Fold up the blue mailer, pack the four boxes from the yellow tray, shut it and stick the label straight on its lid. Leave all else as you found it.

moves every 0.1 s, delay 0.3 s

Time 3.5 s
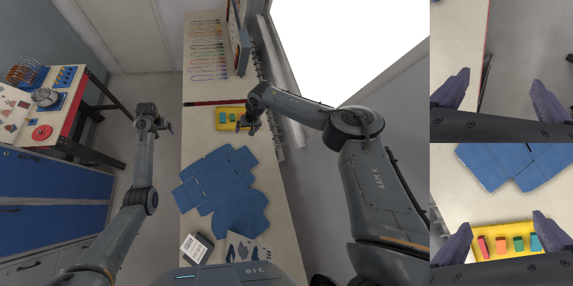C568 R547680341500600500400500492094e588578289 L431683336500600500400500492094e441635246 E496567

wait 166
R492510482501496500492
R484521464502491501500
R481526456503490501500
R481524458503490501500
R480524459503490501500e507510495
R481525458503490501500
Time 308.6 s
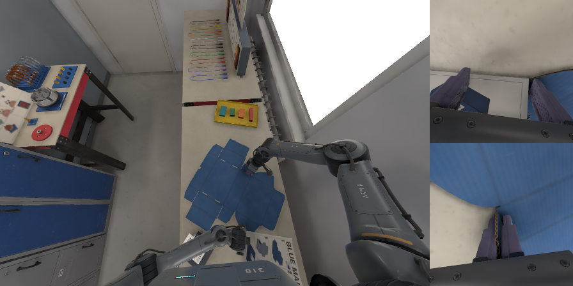C568 R557729291482595476443470423009e601601277 L542726201526595481516515598093e446651191 E496567

hold
E494500
E475500
E446501
E414502
E385502
E363503
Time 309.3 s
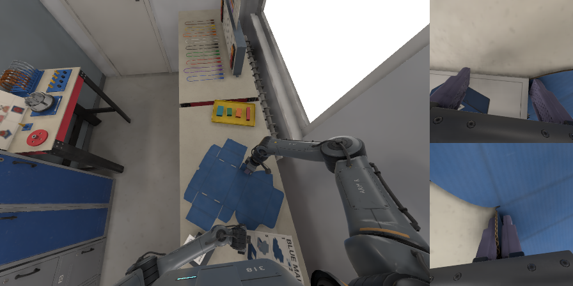C567 R548730294483595476446470422009e593603281 L536728204526595482513515598094e440652190 E493567

E349503
E345503
E350503
E365502
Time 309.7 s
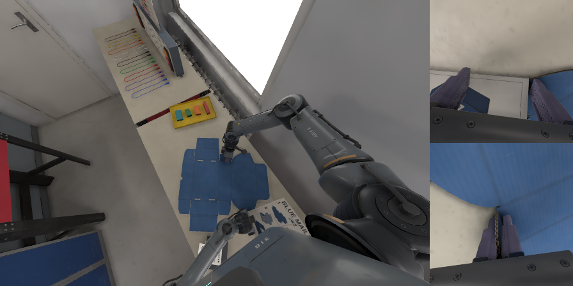C568 R517727312495595471484470406009e563599319 L544724225532595495471515594094e462649172 E464568

E388502
E418501
E452501
hold
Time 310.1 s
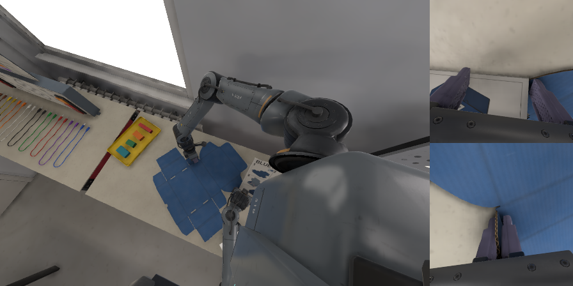C569 R470730309514595473544470415009e503602342 L545727256528595515419515557094e512652165 E427569

hold
hold
hold
hold
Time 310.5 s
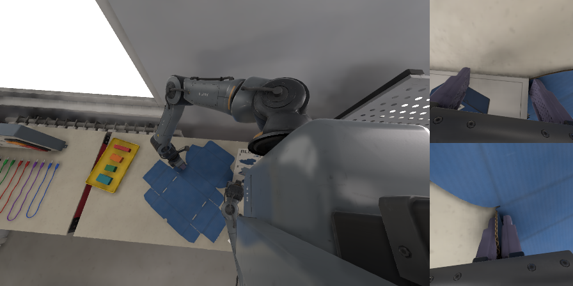C569 R448728298520595478566470431009e470601339 L534725268523595522407515532093e528650171 E414569

hold
E501500
E514500
E537500
E568500
E599500
E625500
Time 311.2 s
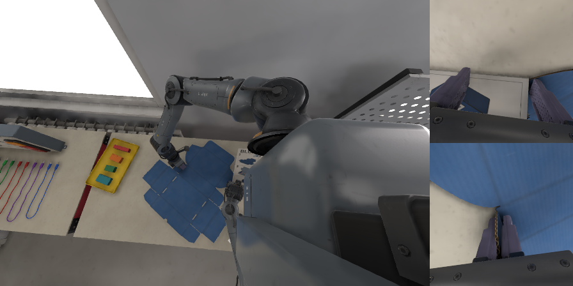C569 R448728298520595478566470431009e469601339 L534725269523595522406515532093e528650171 E415569

E644500
E655500
E657500
E650500
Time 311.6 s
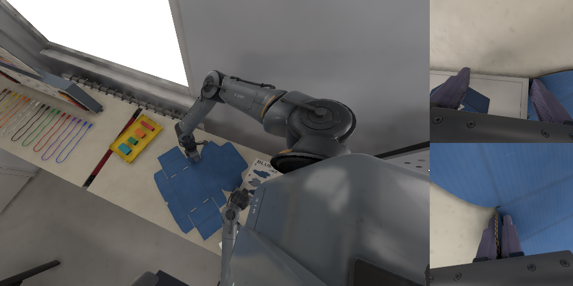C569 R472730309513595473542470415009e505602342 L545727255529595514421515559093e510652164 E436569

E634500
E610500
E580500
E547500
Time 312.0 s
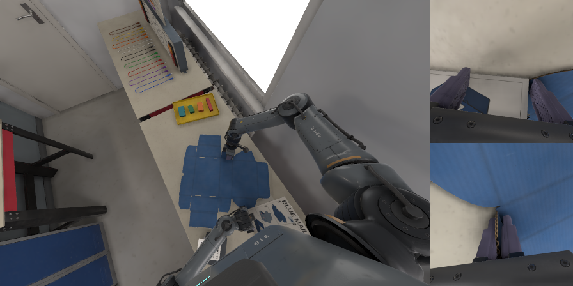C569 R520727312494595471481470407009e566599317 L544724224531595493474515595093e460648174 E475569

hold
hold
hold
hold
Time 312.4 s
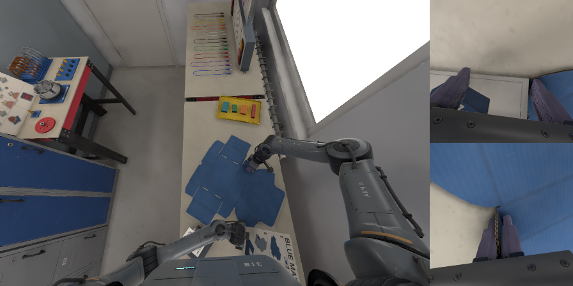C569 R559728290481595477442470425009e602601275 L542726201525595480518515597093e445650193 E498569

hold
hold
L498496501
R500500502500501499500 L496491503
R500500501500498499500 L496488505
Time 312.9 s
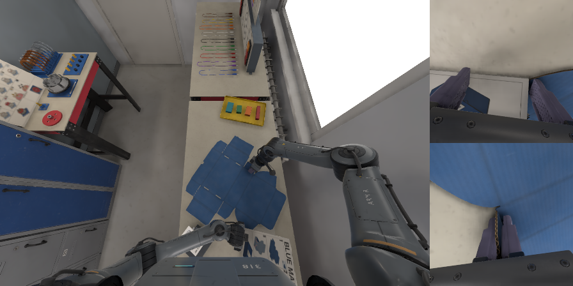C569 R561728288480595478438470427009e604601270 L540726199524595479523515596093e443650195 E500569

R501500500500494499500 L495487506500498500500
R501499500500491498500 L492479509500493501500
R500498501499491498500 L487470512501487501500
R497499505500492499500 L485464514501483501500
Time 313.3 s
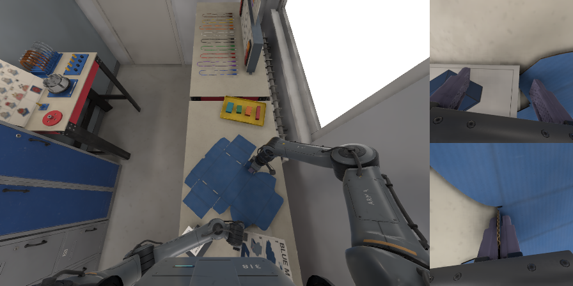C569 R561728288481596478440471426007e604601270 L539721201525595479523516596093e442650194 E500569

R496500508502494499500 L485465515501483502500
R497500506 L492478509501490501500e493496484
R500499502500499499500 Le496497489
L500500500500499500500e499497491
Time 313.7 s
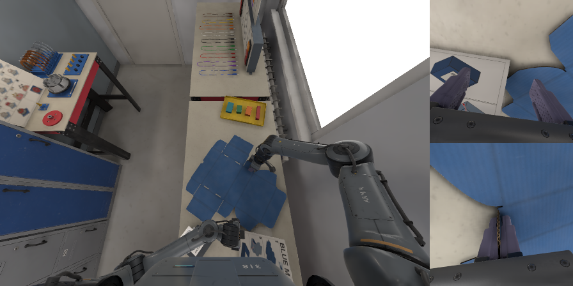C569 R561728290485596476449472419007e601600272 L533708206527595485503515599093e437649186 E500569

Le499498492
Le499498492
R497500506501497499500 L494495505501496500460
R493500515502493498500 L484484514501489501460
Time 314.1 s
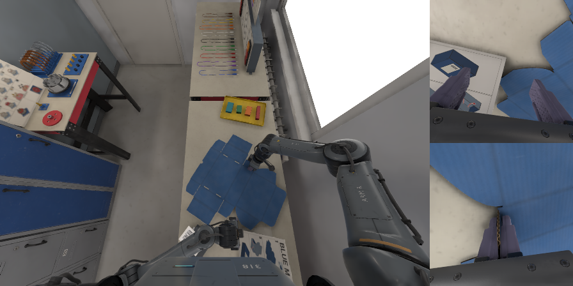C569 R560727291486596477450473418007e599600273 L531704208527595487496515599093e435647179 E500569

R488500522502490498500e478505506 L472481523501483502460
R488500523502490498500e476507505 L465487526501482502500
R489501520503490498500 L461494529502482501460
R490500520503490498500 L460496530502482501460
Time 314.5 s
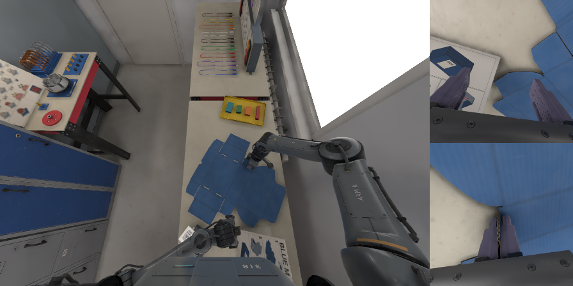C569 R558727295489597478456476414007e596600275 L527700212528596491485514598091e432646177 E500569

R490500520503490499500e479504504 L458497531502482502460
R491500519503490499500e480505502 L459497531501481502460
R492500517503490498500e480505501 L459496531501481501460
R490500517503489499500e479505501 L459496531502482501466
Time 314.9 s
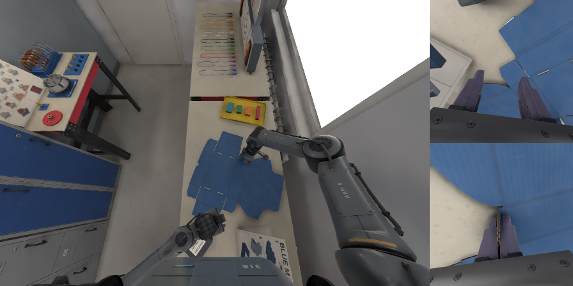C569 R553727305494598481469480407007e586602277 L509697224527596501459511590053e423642171 E500569

R489501515503489499500e480505500 L458497532502482502500
R489500514503490499500e481503500 L458497532502482502500
R488500513503490499500e480502499 L458497531502482502500
R487500511503490499500e481504498 L457496532502481502500
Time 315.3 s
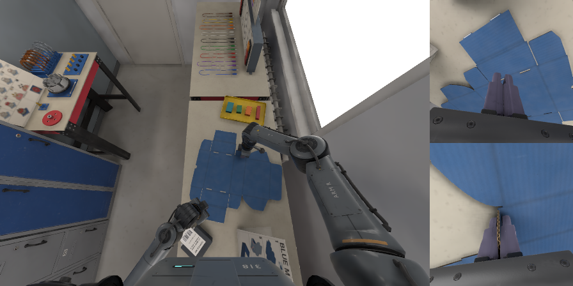C569 R549727312498599484484484402007e577604278 L491695238524597510435509575000e426637158 E500569

R485500510503490499500e483504497 L456496532501481502500
R485500508503490499500e484502498 L457496531501482502500
R484500507504489500500e487500500 L458496531502482502500
R483500507504489500500 L457497531502481502500
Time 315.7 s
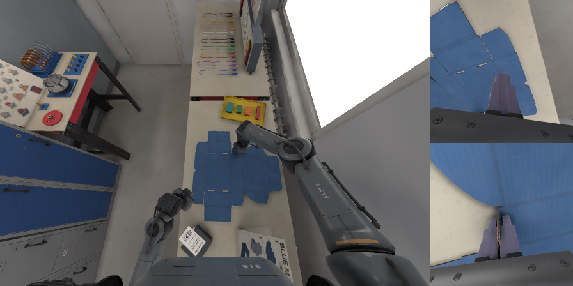C569 R543728317500599489499489401007e568606277 L471694251517597517416505554000e443635152 E500569

R482500507503490500500 L457497531502482501500
R482500506503490500500 L457496532502482501500e503515530
R482500505503490500500 L458496532501481502500e489516531
R504500498500502499500 L507501492499502500500
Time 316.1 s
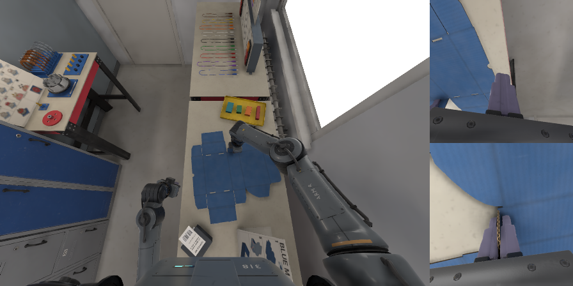C569 R536728320502600494516494401007e562607277 L452692264510597523404503529000e458638160 E500569

L508501493
hold
hold
hold
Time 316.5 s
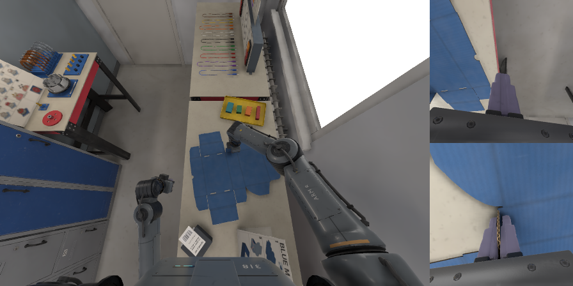C569 R534728321502600495518495402007e559607276 L448692265508597523403502524000e460640164 E500569

R500500500500500500500
L501500503501500500500
L503498507502500500500
L505496513503500500500
L507494518504500500500
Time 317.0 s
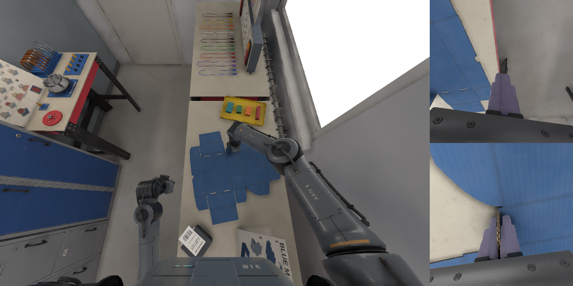C569 R534728321502600495518495402007e560607277 L448692265507597523403501525000e459640163 E500569

L510491522506500500500
L513490524507499499500
L516489526507499498500e480509517
L519488527507500498500e473509520
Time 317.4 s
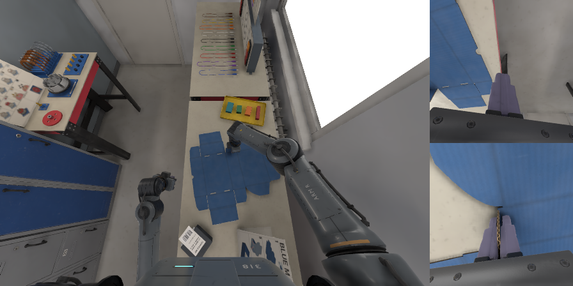C569 R534728321502600495519495402007e560607277 L450691271507596527403500524000e455642166 E500569

R500500501 L520488526508500498500e470508522
L523489524507500496500e471507523
L523490520506500496500e470505525
L521493516505501496500e468502525
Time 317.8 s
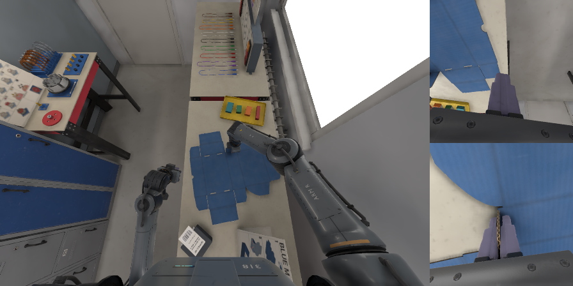C569 R534728321502600495518495402007e559607276 L456686282508592537403499523000e444645172 E500569

L519497510503501495500e467500526
L515500505501500495500e465497527
L509504501e465494527
L503508496498499497500e466491525
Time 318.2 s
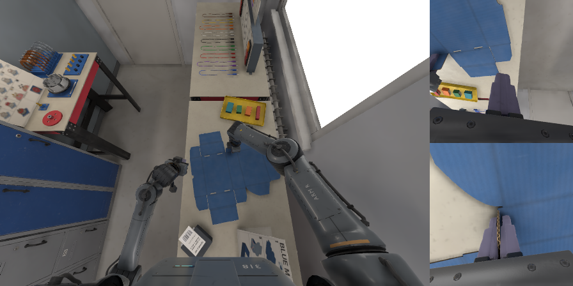C569 R534728321501600495519495402007e559607276 L465682291512588546403501523000e429647183 E500569

L497511493496498498500e467489526
L490513491494497499500e468486526
L483514490493496501500e470484524
L478514489493495502500e472483521
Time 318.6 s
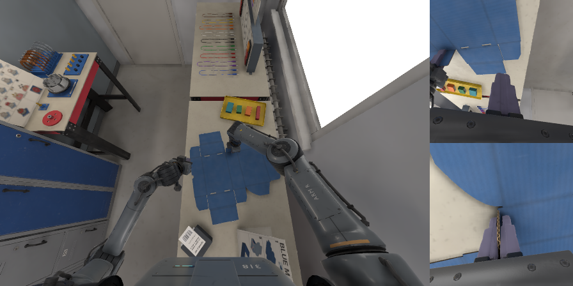C569 R534728321501600495518495402007e560607276 L470683292516587546403506522000e413644195 E500569

L474514489493494502500e475483519
L472512489493493503500e478484516
L472509490493493503500e481484514
L473508491494493504500e484485512
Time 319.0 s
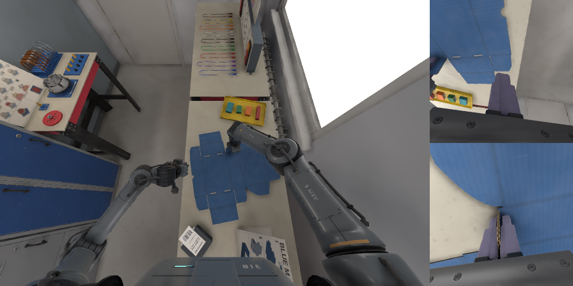C569 R534728321502600495519495402007e559607276 L463689287513591539401507516000e399638205 E500569

L476506492495494504500e487488510
L481504494496495503500e490492507
L486503496498496502500e493494504
L492502498499498501500e496496503
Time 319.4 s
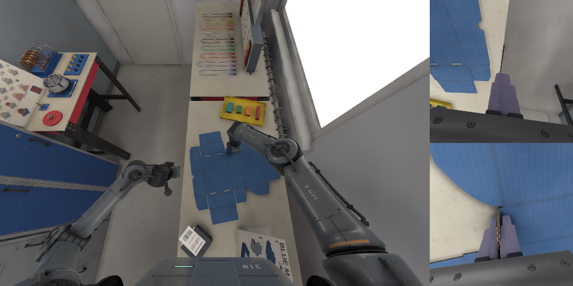C569 R534728321501600495519495402007e559607276 L451693283504595531400503505000e390630211 E500569

hold
hold
hold
hold
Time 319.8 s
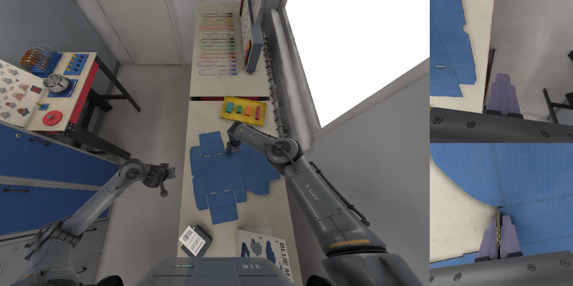C569 R534728321501600495518495402007e560607277 L444695281500596528400500499000e386627213 E500569

R501500500 B500501500
R502500499 B501502500
R503500499 B501503500
R504500499 B501504500
R505500499 B501505500
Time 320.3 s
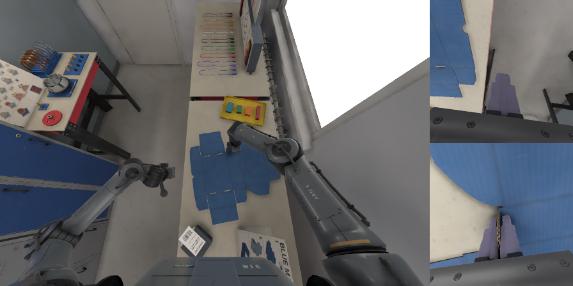C569 R534728321501600495518495402007e560607277 L444695281500596528400500499000e386627213 E500569

R506500498 B502505500
R507500498 B502506500
R508500498 B502507500
R509500498 B503508500
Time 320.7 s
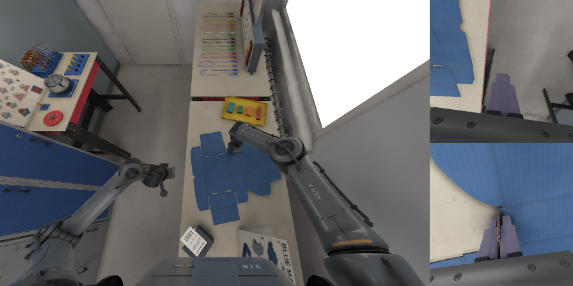C569 R529730324501600495517495402007e554609280 L436697286500596528400500500000e377630219 E500569

R509500497 B503509500
R510500497 B503510500
R510500496 B503511500
R511500496 B503511500
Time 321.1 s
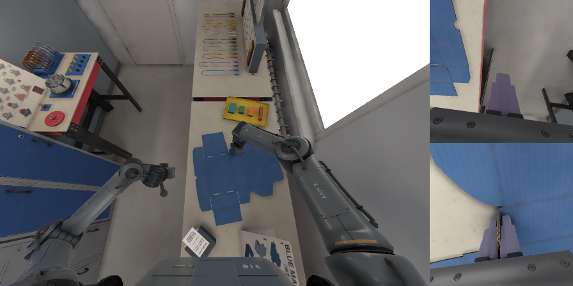C569 R538734325501600495517495402007e565611282 L442700287500596528400500500000e384633221 E500569

R512500497 B504512500
R513500496 B504513500
R514500497 B504513500
R514500496 B504513500
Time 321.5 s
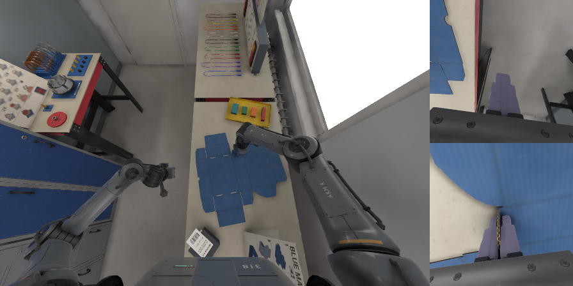C569 R540729319501600495517495402007e568605279 L440696284500596528400500501000e381628217 E500569

R515500496 B505514500
R515500496 B505515500
R515500496 B505515500
R516500495 B504515500
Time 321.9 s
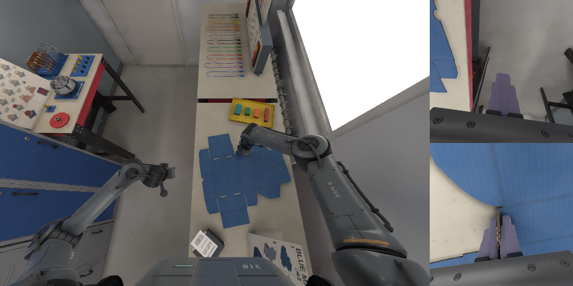C568 R548729321501600495518495402007e575604282 L441696286500596528400500499000e383628219 E500569

R516500495 B504515500
R516500495 B505516500
R516500495 B505516500
R516500496e511495499 B505516500
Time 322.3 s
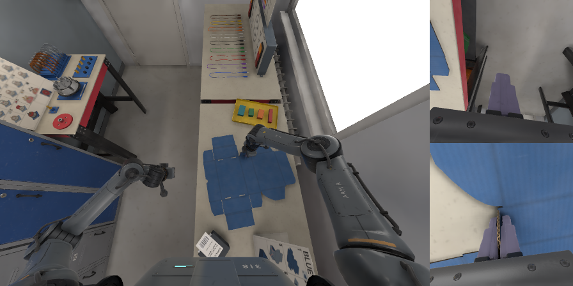C569 R553729317501600495517495402007e580603280 L440696285500596528400500500000e381628218 E500569

R517500495e510494499 B505516500
R517500495 B505517500
R517500495 B505517500
R516500495 B505516500
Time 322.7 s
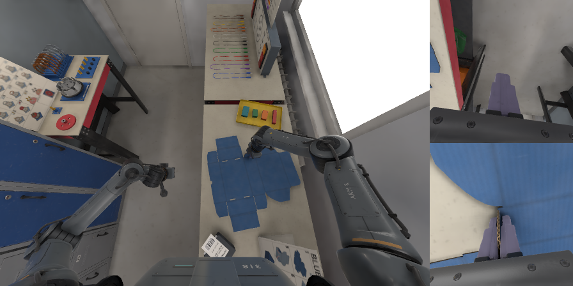C568 R559727317501600495517495402007e585600281 L439694287500596528400500500000e381627220 E500569

R517500495 B505516500
R517500495 B505516500
R516500495 B505515500
R515500496 B505515500
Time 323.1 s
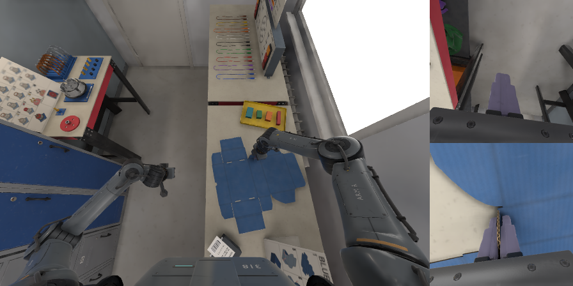C569 R571730314501600495517495402007e595602278 L443697287500596528400500500000e384629220 E500569

R516500496 B505515500
R515500496 B505515500
R514500496 B504514500
R514500496 B504513500
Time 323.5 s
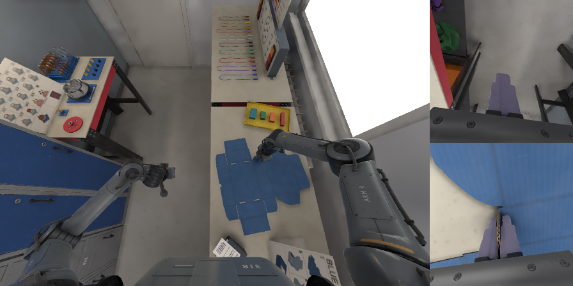C569 R576729310501600495517495402007e598599275 L441696285500596528400500501000e382628218 E500569

R513500496 B504513500
R513500496 B504512500
R512500497 B504511500
R511500497 B503511500
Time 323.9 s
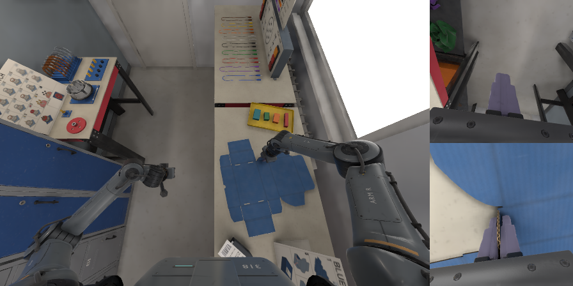C568 R579729311501600495517495402007e599599276 L438696288500596528400500500000e380628221 E500569

R511500497 B503511500
R509500497 B503510500
R509500498 B503508500
R508500498 B502507500
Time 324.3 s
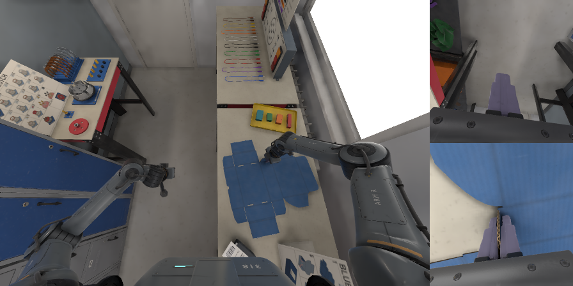C569 R583730304501600495517495402007e601599268 L437697282500596528400500500000e378629215 E500569

R508500497 B502507500
R506500497 B502507500
R505500499 B502506500
R504500499 B501504500
